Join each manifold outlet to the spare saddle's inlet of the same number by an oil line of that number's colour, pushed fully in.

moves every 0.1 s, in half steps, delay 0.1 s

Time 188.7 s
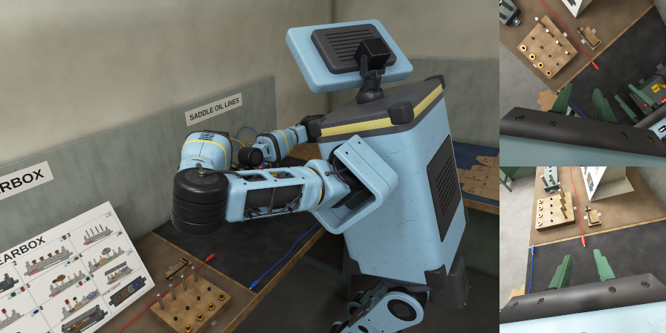C527 R467659481454571446423499564040e557613553 L461633450483598502510500600039e470575371

B500533500
B500531500
B500528500
L501500502 B500523500
B500517500
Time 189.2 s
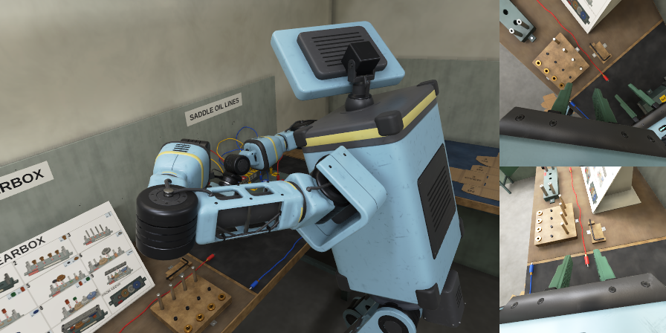C527 R455659467454571446423499564040e544613538 L448633435483598502510500599039e457576356

B500510500
hold
hold
hold
hold
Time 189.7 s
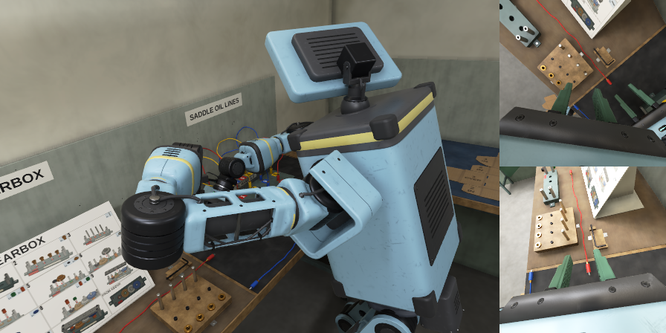C527 R453659465454571446423499564040e542613536 L446633433483598502510500599039e456575354

hold
hold
hold
R500502500 L500502500
R500510500 L500510500
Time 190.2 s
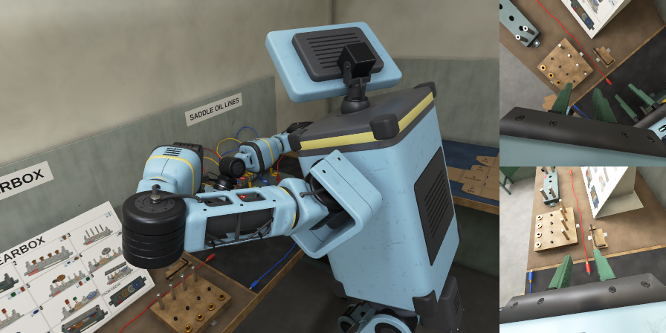C527 R452659465454571446423499564040e542613536 L446633433483598502510500599039e456576354

R500524500 L500524500
R498548501 L502548499
R497568499 L502568499
R497578499e504526488 L501576497e490534504
R498574501e504538481 L499572498500498500500
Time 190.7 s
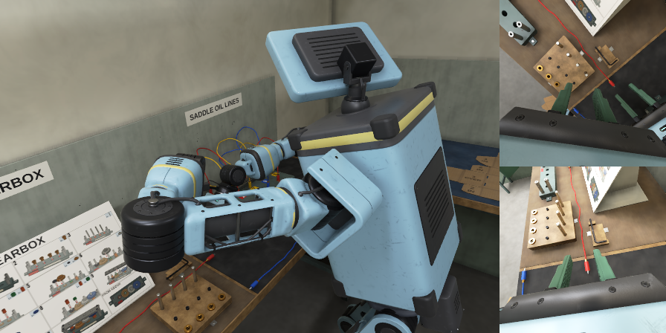C527 R452671464454571446423499564040e543620533 L446645433483598501510500599039e454581355

R497556502e505538482 L500556500
R500536500 L501534502
R500514500 L500516500
R501504502
hold
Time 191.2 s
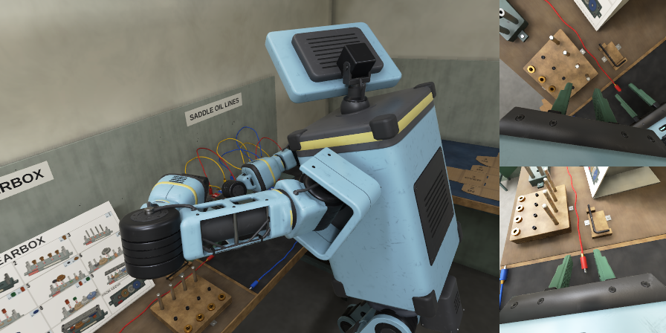C527 R452682464454571446423499564040e543626530 L446656433483598501509500600039e453583357

hold
R499506498500500500490
R498512494500500500481
R499516491
R498520494
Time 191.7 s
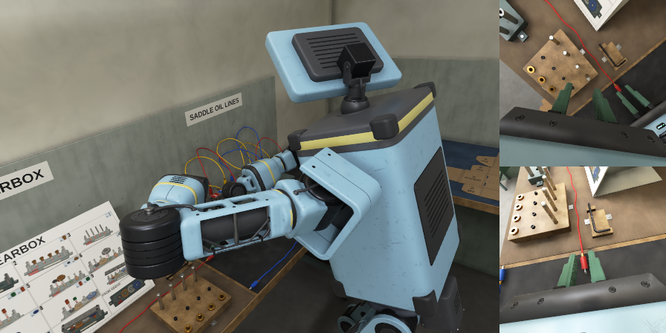C527 R452683464454571446423499564021e543627530 L446656433483598501509500600039e453583357

R499522498
R499522498
R500520500
R500518500
R500510500
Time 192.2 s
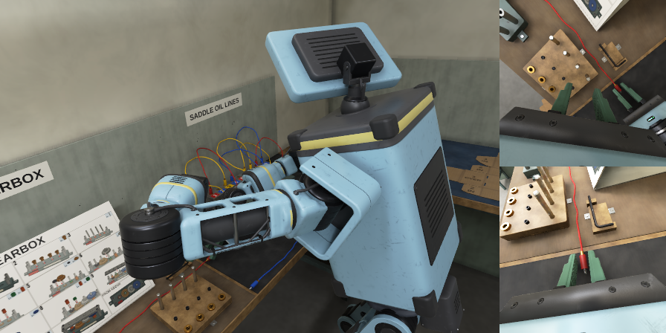C527 R452689463454571446423499564021e544631527 L446656433483598501509500600039e453583357

hold
hold
R500500500500502500479
hold
hold
hold
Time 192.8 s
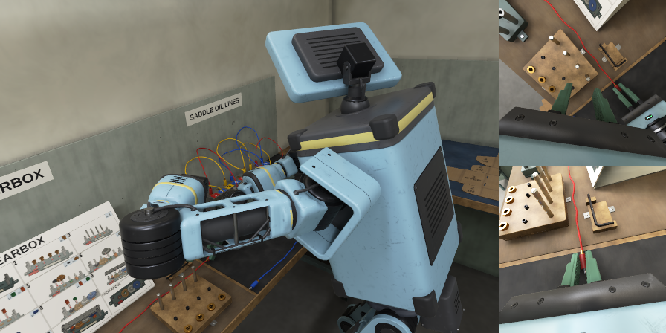C527 R452690463454571447424499565011e544631527 L446655433483598501509500600039e453583357

hold
R501490502
R501476502
R500456500
R499446498e494466516
R501452497e494468513
